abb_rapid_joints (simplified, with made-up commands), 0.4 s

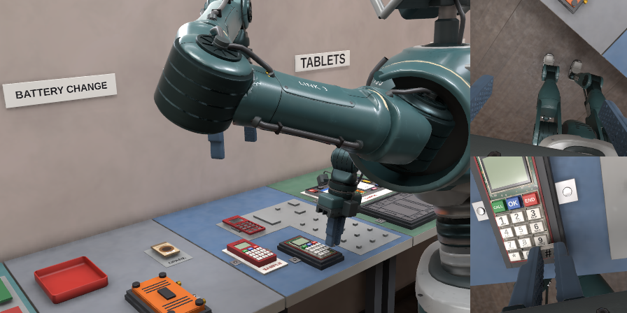R joints 64 65 -106 136 -135 65 -72, 277 -206 870, 13 10 -99, -43 -89 -15, 13. L joints 117 55 -86 123 118 -103 72, 328 202 1211, -1 0 -100, 0 -100 0, 110. Torso joints 478. Base. Camera -46 920 1401, 45 -86 -26, -89 -45 -4
T_ROB_R: MoveAbsJ [63.5,64.7,-106.5,135.6,-135.2,64.6,-72.4], v10, fine, tool0;
T_ROB_R: g_MoveTo 12.7;
T_ROB_L: MoveAbsJ [117.2,55.3,-85.9,123.2,118.5,-102.9,71.7], v10, fine, tool0;
T_ROB_L: g_MoveTo 110.0;
Set_torso [477.5];
Set_base [0.0,0.0,0.0];

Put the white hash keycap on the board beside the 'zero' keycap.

T_ROB_R: MoveAbsJ [62.2,62.6,-106.4,134.8,-137.1,64.5,-70.5], v30, fine, tool0;
T_ROB_R: g_MoveTo 9.7;
Set_base [0.0,0.2,0.0];
